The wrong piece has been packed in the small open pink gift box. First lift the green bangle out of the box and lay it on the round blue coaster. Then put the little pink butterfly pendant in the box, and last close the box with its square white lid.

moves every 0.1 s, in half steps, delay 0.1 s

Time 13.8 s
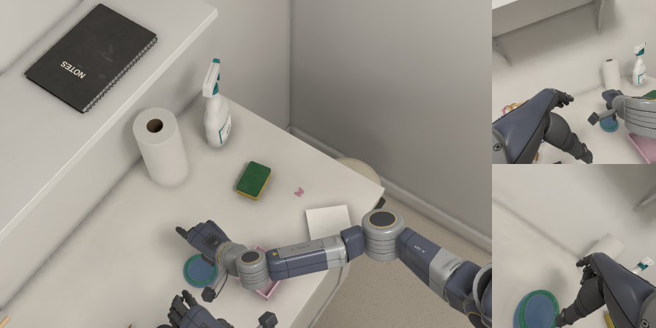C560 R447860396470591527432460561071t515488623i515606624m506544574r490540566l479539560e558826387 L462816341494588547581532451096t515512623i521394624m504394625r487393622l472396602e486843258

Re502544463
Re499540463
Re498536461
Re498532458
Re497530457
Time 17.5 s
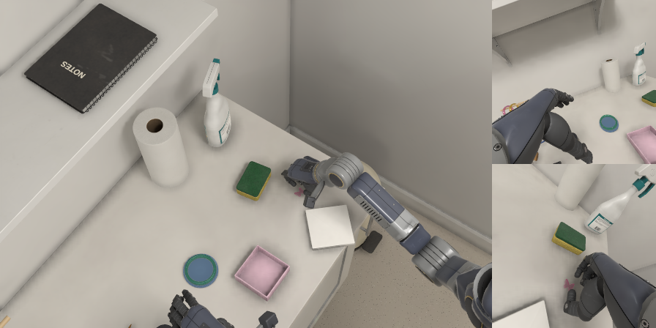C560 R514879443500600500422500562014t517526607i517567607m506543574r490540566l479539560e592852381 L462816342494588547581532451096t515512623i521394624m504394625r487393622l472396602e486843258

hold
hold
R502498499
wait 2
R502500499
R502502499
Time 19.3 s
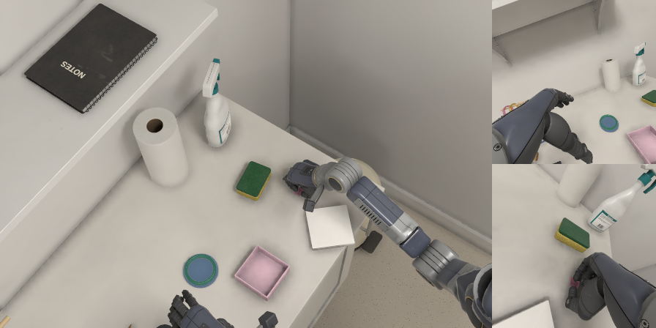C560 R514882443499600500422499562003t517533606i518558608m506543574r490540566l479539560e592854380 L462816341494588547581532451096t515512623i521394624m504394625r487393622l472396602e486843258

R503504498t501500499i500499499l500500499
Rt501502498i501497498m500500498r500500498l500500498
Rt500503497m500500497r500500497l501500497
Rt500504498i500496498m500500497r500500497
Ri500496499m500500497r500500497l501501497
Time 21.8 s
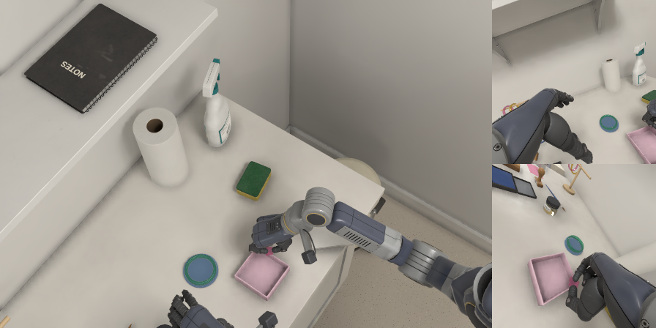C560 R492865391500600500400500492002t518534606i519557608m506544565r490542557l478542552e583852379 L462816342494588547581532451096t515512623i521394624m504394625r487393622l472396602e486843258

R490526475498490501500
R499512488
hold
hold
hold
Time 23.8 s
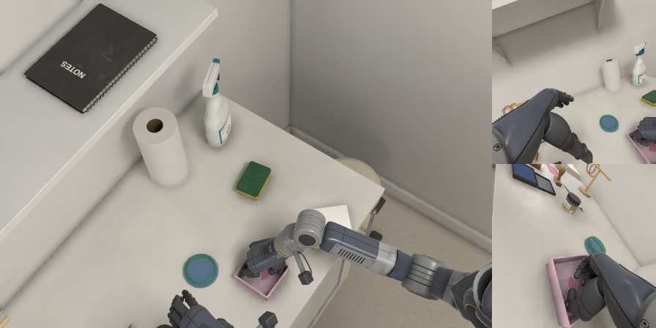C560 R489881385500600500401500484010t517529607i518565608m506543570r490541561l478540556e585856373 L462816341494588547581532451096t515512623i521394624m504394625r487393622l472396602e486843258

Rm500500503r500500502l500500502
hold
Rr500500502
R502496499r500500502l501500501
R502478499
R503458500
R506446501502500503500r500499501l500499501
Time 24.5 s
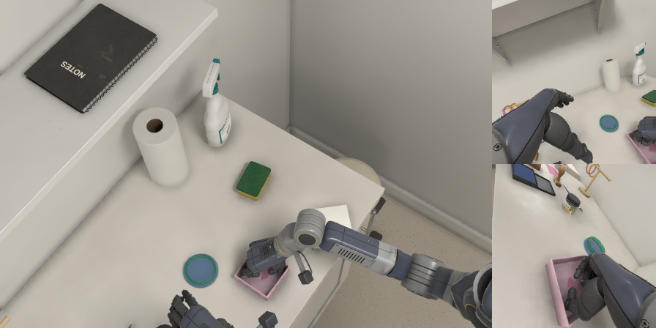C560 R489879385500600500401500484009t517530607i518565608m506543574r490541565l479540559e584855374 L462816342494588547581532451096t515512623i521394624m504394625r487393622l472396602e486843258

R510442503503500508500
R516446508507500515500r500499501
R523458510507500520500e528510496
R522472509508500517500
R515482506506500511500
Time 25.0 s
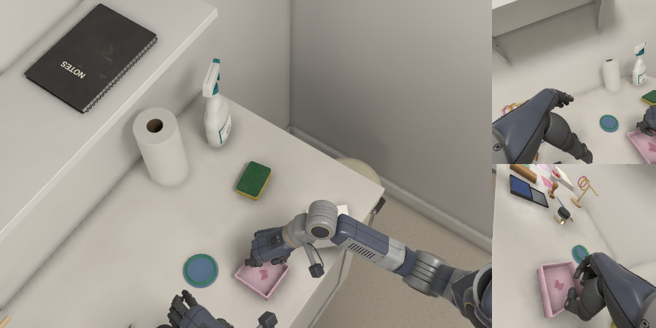C560 R493865387488599505402489483009t517530607i518565608m506543574r490540566l478539560e588856374 L462816341494588547581532451096t515512623i521394624m504394625r487393622l472396602e486843258

R507490502502500506500
hold
hold
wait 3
Rt500498501i499502501m500500501
Rt500487511i499515506m499504513r500500506l501500501
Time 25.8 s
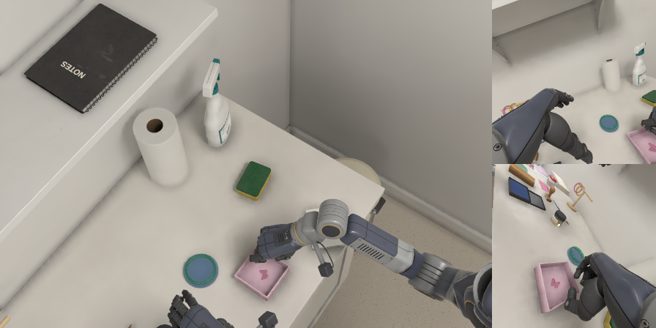C560 R494863388484599507402486483009t517530607i518565608m506543574r490540566l478539560e589857374 L462816342494588547581532451096t515512623i521394624m504394625r487393622l472396602e486843258

Rt500464515i499537509m498527535r499508527l501500515
Rt498444504i502551502m497565538r496545548l497521541
Rt497448491i504543496m499579521r496579537l491560540
Rt496467486i504528491m500559502r499582511l490583510
Rt499487490i503515493l492565487
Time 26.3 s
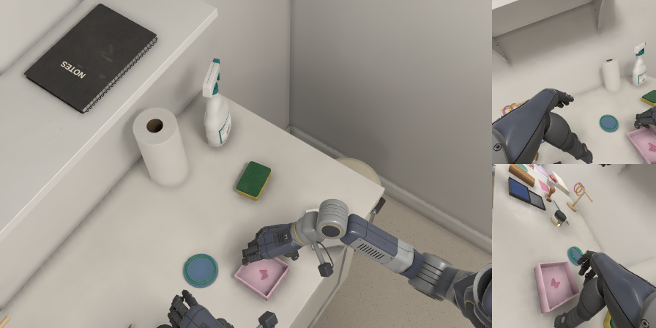C560 R494863388484599507402486483096t516477617i518615614m504599617r488577614l476557600e589857374 L462816342494588547581532451096t515512623i521394624m504394625r487393622l472396602e486843258

Rt500496495m500511495l498532480
Rr500506496l500510490
R509496505t500507506i500491507m500496504r500491508l503499502
R526490518499500498500t500509508i500496503m500498502r500494505
R547482532498502494500t500503502m500498501r500494505l502495505
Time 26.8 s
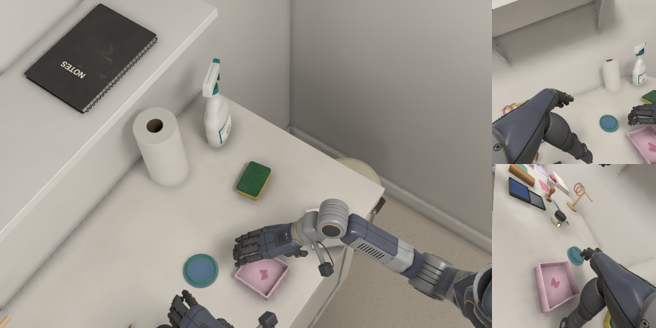C560 R494863388484599507402486483096t515465608i521628609m504629610r487629607l469624585e589857374 L462816341494588547581532451096t515512623i521394624m504394625r487393622l472396602e486843258

R564476544497502492500t500501501i500495504m500495504r500496503l501496504
R575476551495502491500t500501501i500496504m500495504r500496503l501497503
R580480555495502491500t500502502i500495504
R581490556495502491500t500503502i500496503m500496504l500498502
R581506556495502491500t500503502i500497502m500497503
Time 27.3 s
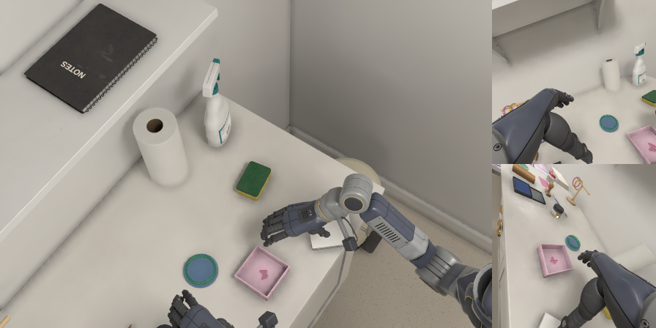C560 R512857401491600504401492485096t515471614i521620615m504622615r488619614l472617592e595856377 L462816342494588547581532451096t515512623i521394624m504394625r487393622l472396602e486843258

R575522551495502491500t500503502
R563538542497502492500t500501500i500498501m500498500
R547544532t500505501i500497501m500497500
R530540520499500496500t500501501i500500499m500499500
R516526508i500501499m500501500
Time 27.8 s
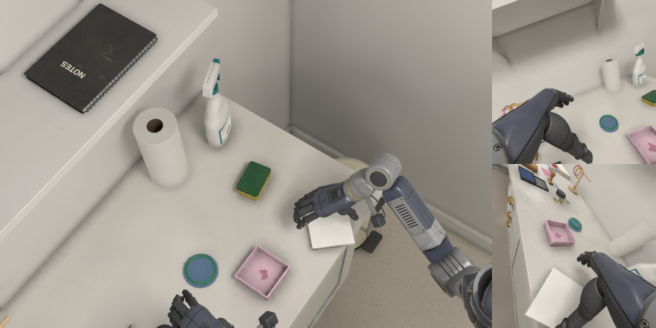C560 R530865414497600500401497487096t515475615i521616618m504617618r488619614l472616594e602857376 L462816342494588547581532451096t515512623i521394624m504394625r487393622l472396602e486843258

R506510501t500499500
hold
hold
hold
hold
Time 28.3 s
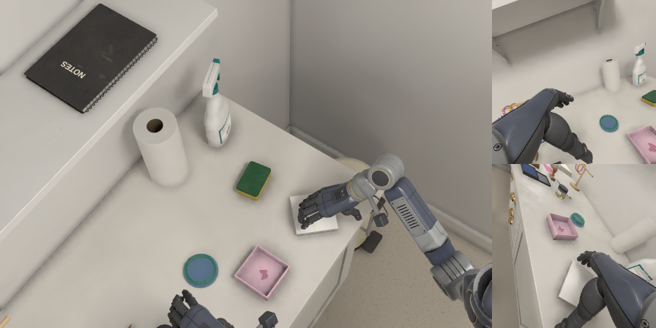C560 R532868415499600500401499487096t515476616i521617617m504618618r488619614l472616594e603858374 L462816342494588547581532451096t515512623i521394624m504394625r487393622l472396602e486843258

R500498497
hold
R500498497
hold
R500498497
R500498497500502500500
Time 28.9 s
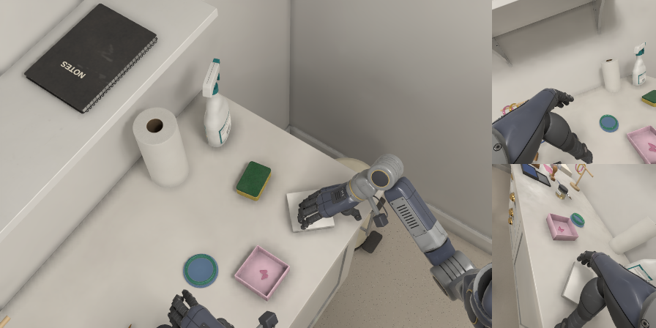C560 R532868415499600500401499487096t515476616i521617617m504618618r488619614l472616594e602858374 L462816342494588547581532451096t515512623i521394624m504394625r487393622l472396602e486843258

R499498496500508500500
R500498493500516500500
R498498491501524502500
R499498488501530502500e506512478
R499500488500532500500
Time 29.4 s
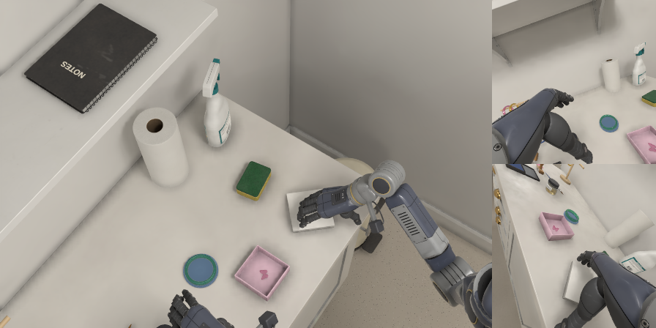C560 R531868414498600500400498502096t515476616i521617617m504618618r488619614l472616594e603859371 L462816342494588547581532451096t515512623i521394624m504394625r487393622l472396602e486843258

R499500488500534500500
R496498488500534500500
R499498488500534500500
R499498488500534500500
R497500487500532500500
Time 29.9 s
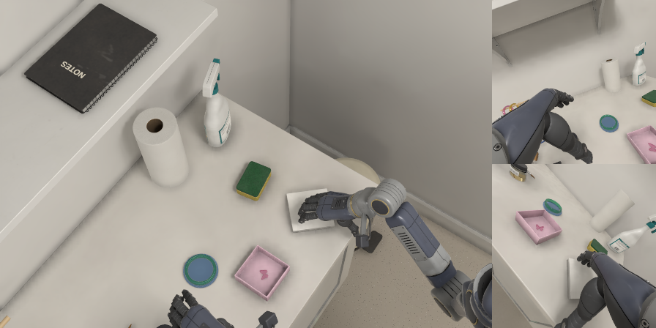C560 R531868411498600500406498534096t515476616i521617617m504618618r488619614l472616594e603863364 L462816342494588547581532451096t515512623i521394624m504394625r487393622l472396602e486843258

R497500490500530500500
R498498491500528500500
R498498491500522500500
R500500493500514500500
R502500496500508500500
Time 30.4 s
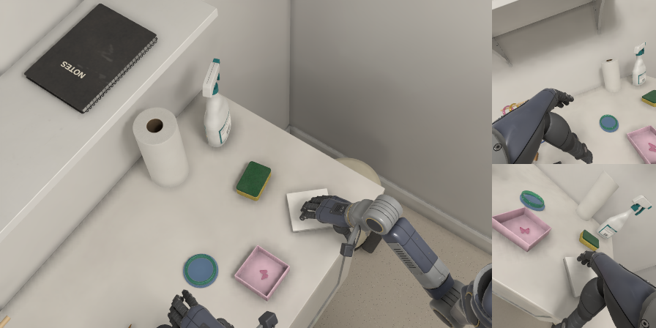C560 R530868409498600501418498557096t515476616i521617617m504618618r488619614l472616594e602865359 L462816342494588547581532451096t515512623i521394624m504394625r487393622l472396602e486843258

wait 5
R502500499
hold
hold
hold
R498494507500508500500
R493490513500518500500
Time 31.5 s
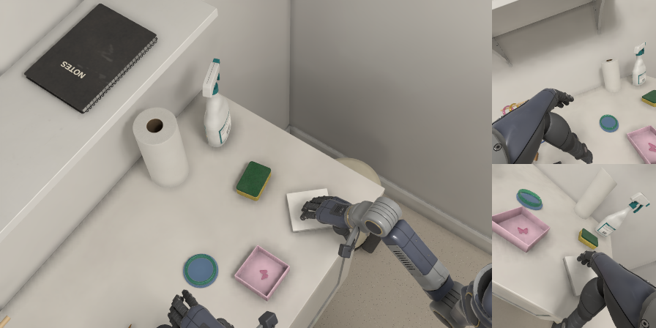C560 R530868408499600501419499558096t515476616i521617617m504618618r488619614l472616594e602865358 L462816342494588547581532451096t515512623i521394624m504394625r487393622l472396602e486843258

R489488519502526499500
R488486524502532499500
R487484525500536500500
R485486527501536502500
R484488528501536502500
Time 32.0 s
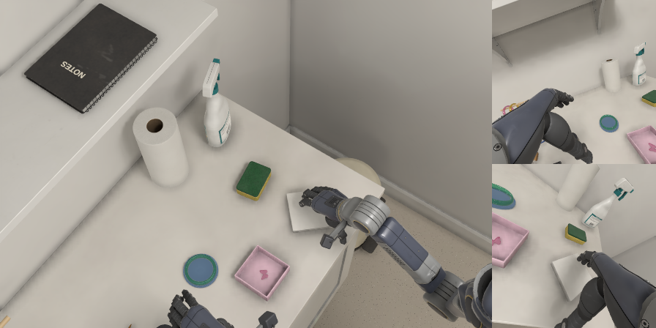C560 R527865414499600501437499577096t515476616i521617617m504618618r488619614l472616594e598862365 L462816342494588547581532451096t515512623i521394624m504394625r487393622l472396602e486843258

R486490528500536500500
R486494528500536500500
R486498528500536500500
R485506527502534499500e476482524
R485514527502532499500e480484520
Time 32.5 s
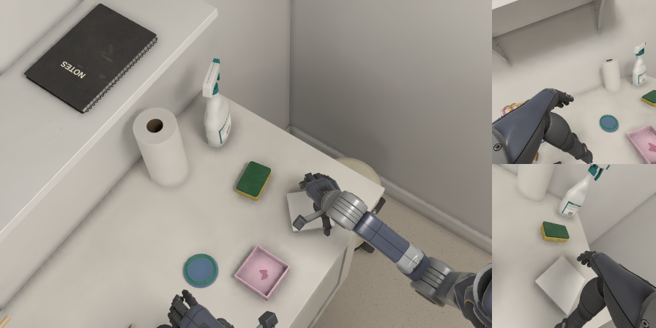C560 R522864423499600501467499594096t515476616i521617617m504618618r488619614l472616594e590858372 L462816342494588547581532451096t515512623i521394624m504394625r487393622l472396602e486843258

R489520521501524502500
R494520515501516502500
R498512507500508500500
hold
R502500499
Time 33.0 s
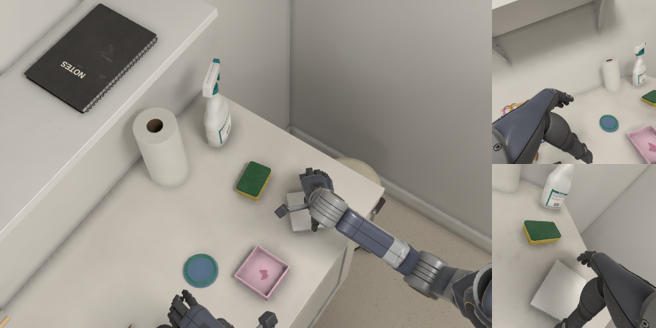C560 R519868428500600502486498599096t515476616i521617617m504618618r488619614l472616594e586856374 L462816342494588547581532451096t515512623i521394624m504394625r487393622l472396602e486843258

hold
R502502499
R502512499
R502526496
R502532496
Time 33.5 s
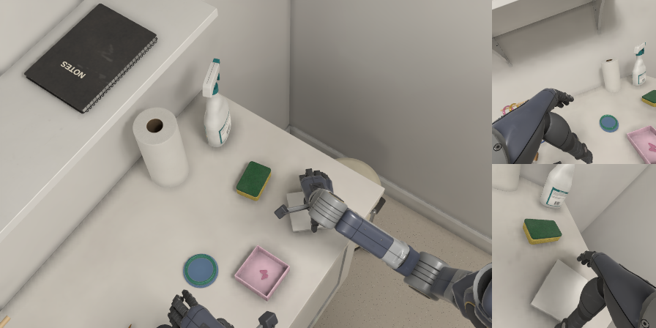C560 R519870428500600501486499599096t515476616i521617617m504618618r488619614l472616594e587856374 L462816342494588547581532451096t515512623i521394624m504394625r487393622l472396602e486843258

R502532499
R502526499
R502522499
R502512499
hold
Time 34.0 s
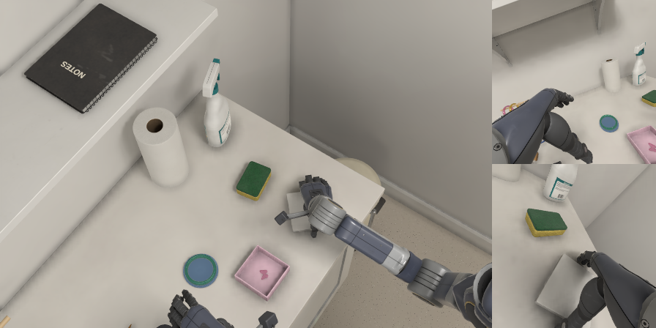C560 R519878428500600501486499599096t515476616i521617617m504618618r488619614l472616594e589859370 L462816342494588547581532451096t515512623i521394624m504394625r487393622l472396602e486843258

hold
Rt500507505i500493505m500492506r500492505l500493506
Rt500511507i500490507m500488507r500488507l500489508
Rt500511506i500489507m500487506r500488507l500489508
Rt500509504i500487505m500488503r500489503l501493505
Rt500504502i500496502m499500500r500494501l501496503
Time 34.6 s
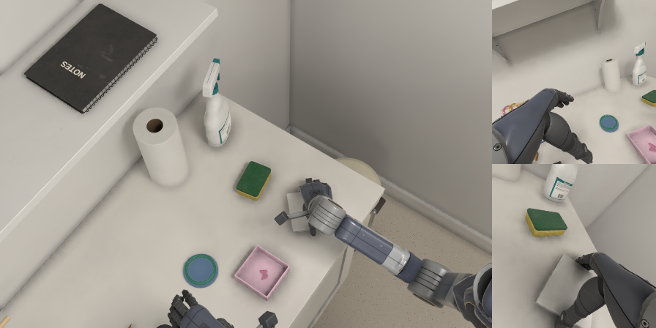C560 R519878428500600502486498599096t515483621i521610622m504608625r488608621l471605602e589859370 L462816342494588547581532451096t515512623i521394624m504394625r487393622l472396602e486843258

Rt500510503i500496501m500501499r500499500
Rt500516505i500496502m500501500r500498501
Rt500517505m500498500r500498501
Rt500515505r500498501
hold
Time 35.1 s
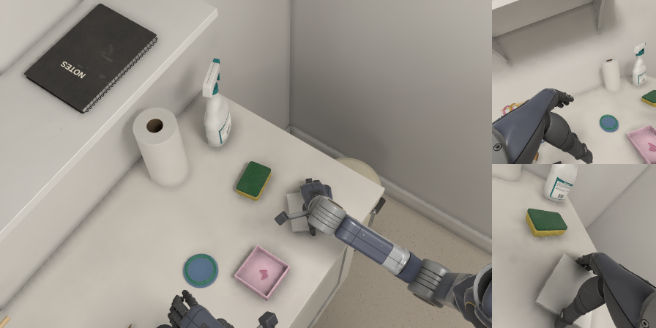C560 R519878428500600501486499599096t515485622i521610623m504608624r487607621l472602604e589859370 L462816341494588547581532451096t515512623i521394624m504394625r487393622l472396602e486843258

Ri500492503
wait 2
R500478497
R499452496
R497432492503496500500
R495428486503492500500
R486430475502488499500t499513504i500494502
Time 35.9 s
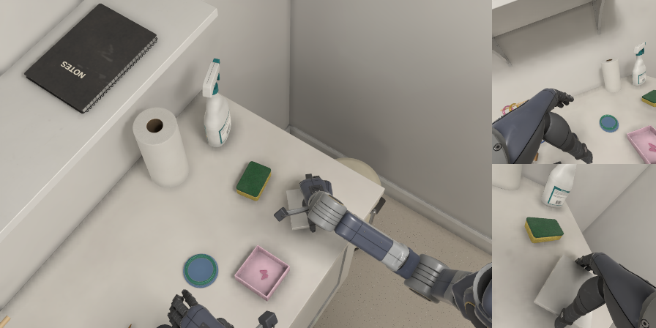C560 R518867427500600502484497599096t515485622i521609623m504607624r487607621l472602604e585856374 L462816342494588547581532451096t515512623i521394624m504394625r487393622l472396602e486843258

R478438464503482498500e480478526
R467454450504474499500
R461470439506468498500
R457484432506464498500t501509502i500495501m500495501r500499500l500498501
R456494430507464500500r500499500
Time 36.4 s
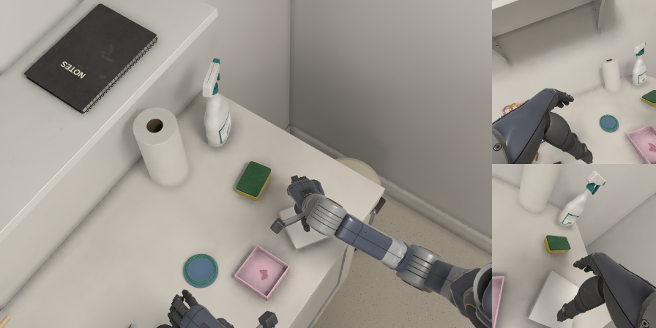C560 R511855416500600506465495594091t514496625i521600626m504605625r487605622l472602604e581853377 L462816342494588547581532451096t515512623i521394624m504394625r487393622l472396602e486843258

R464500444504472499500t500495499i500503499m500498501r500496500l500499501
R484500472502486499500t500497499i500506498m500499500
Rt500493498i500506498m500498500l500502499
Rt500499500i500506499m500499500l499500500
R507498502t500500501l500501500
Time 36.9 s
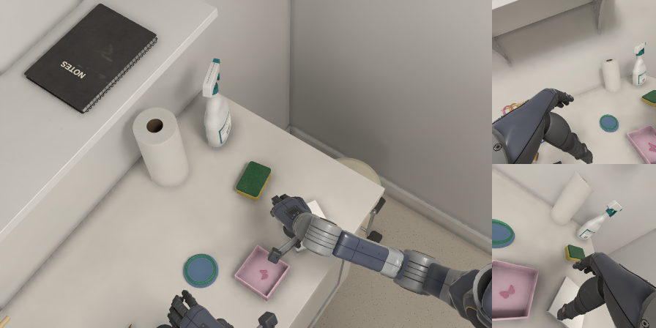C560 R504854405500600510447492584087t515497625i521596627m504601625r488601622l472600605e580853375 L462816341494588547581532451096t515512623i521394624m504394625r487393622l472396602e486843258

R518496514497504500500t500495499i500510497m500506498r500506498l500505497
R534500527494510502500t500486495i500514494m500513495r500513495l501507495
R546514540492514503500t499481492i500514493m500515494r500516493l500511492
R550532542491512502500t499485492i500511493m500512494r500512495
R540548532493508500500i500509494m500506497
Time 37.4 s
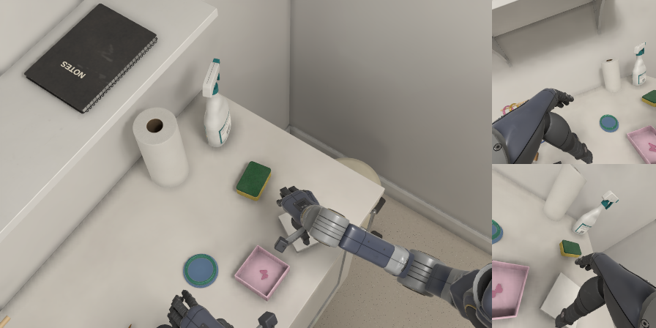C560 R510856411500600506453495588096t515484621i521610622m504612621r487612617l473605602e583855375 L462816341494588547581532451096t515512623i521394624m504394625r487393622l472396602e486843258

R526554520496506501500t501498497i500506495
R515546509498504501500t501499499i500501498
R508532504t501500500
hold
R502502499
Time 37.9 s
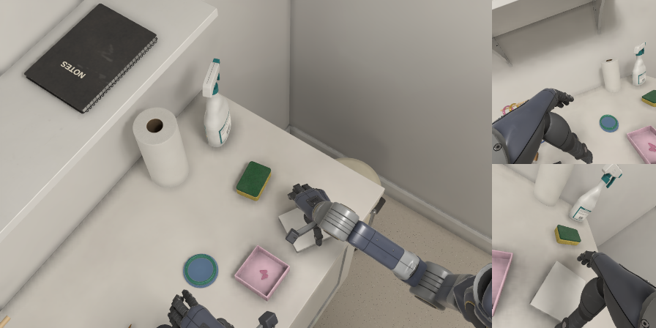C560 R516868416499600502457498590096t515476616i521618617m504618618r487618615l473609599e590860369 L462816342494588547581532451096t515512623i521394624m504394625r487393622l472396602e486843258

R502498499500500500500
Rl500504497
R502502499
R500516497l499504497
R500528497l499504497
R500532497
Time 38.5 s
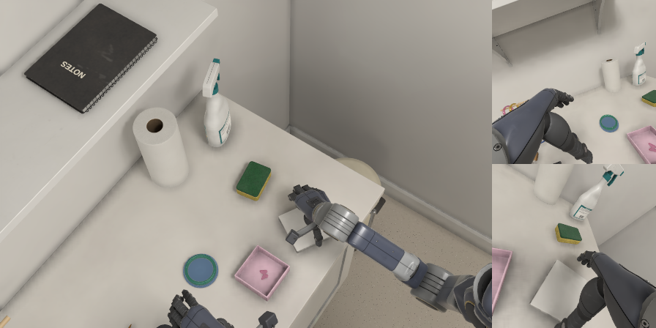C560 R516870416499600502457498590096t515477616i521617617m504618618r487618615l473613596e591860368 L462816342494588547581532451096t515512623i521394624m504394625r487393622l472396602e486843258

R502530499
R503526498
R502520499
R502510499
hold
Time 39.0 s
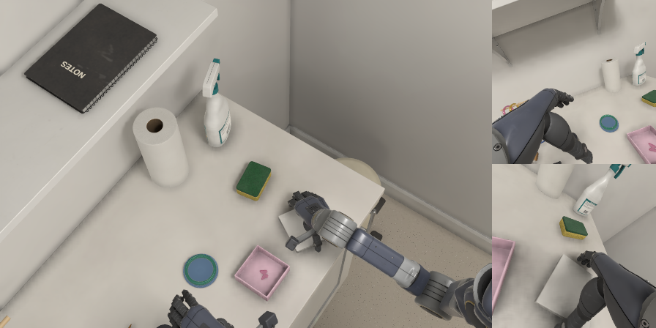C560 R516878416499600502457498590096t515477616i521617617m504618618r487618615l472615594e593862364 L462816342494588547581532451096t515512623i521394624m504394625r487393622l472396602e486843258

hold
Rt500503502i500496503m500494504r500493504l500494504
Rt500512507i500490507m500488507r500487507l500489508
Ri500490507m500488506l500489508
Ri500487506m500488503r500488503l500490507
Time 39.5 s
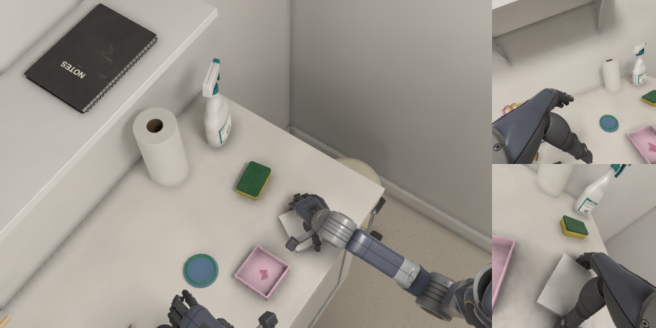C560 R516878416499600502457498590096t515482621i521612621m504610623r487610620l472608600e593862363 L462816342494588547581532451096t515512623i521394624m504394625r487393622l472396602e486843258

Rt500504502i500496502m501500500r500501500l500496503
Rt500510503i500496501r500499500
Rt499516505i500496501m500502500r500499500
Rt500516504m500498500r500497501
Rt500514504
Rr500497501
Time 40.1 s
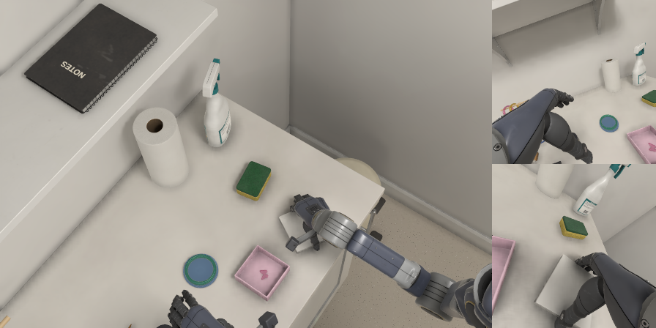C560 R516878416499600502457498590096t515484622i521609623m504607624r487606621l472601604e593862363 L462816341494588547581532451096t515512623i521394624m504394625r487393622l472396602e486843258

Rr500498501
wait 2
R500480497
R499458496e489486529
R496440495500498500500
R495434494502496499500i500499500r500499500
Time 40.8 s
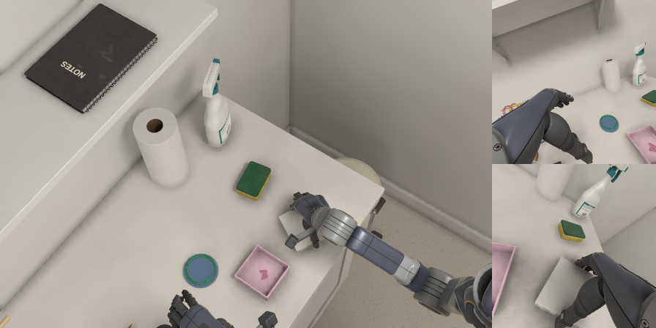C560 R516872416499600502457498590096t515485622i521606624m504607624r487606622l472601604e592861366 L462816342494588547581532451096t515512623i521394624m504394625r487393622l472396602e486843258

R489434483503492500500
R482438473503488500500
R469448460504482499500r501497501
R458460446507476500500
R450476435510472500500
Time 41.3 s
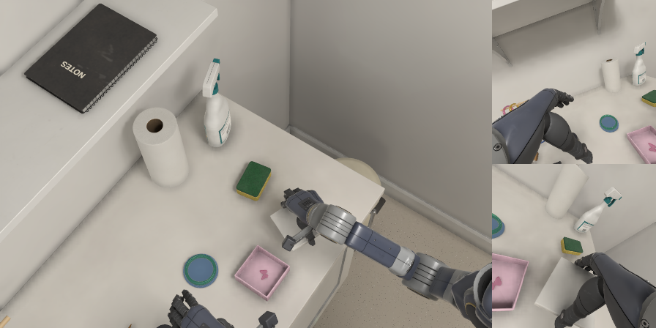C560 R510856409499600505447495584096t515485622i521607624m504607624r487607621l472601604e585856373 L462816342494588547581532451096t515512623i521394624m504394625r487393622l472396602e486843258

R446492430510470500500
R442502428508468501500
R443510430508468501500e483496498
R449522433507472500500
R456530443507478500500
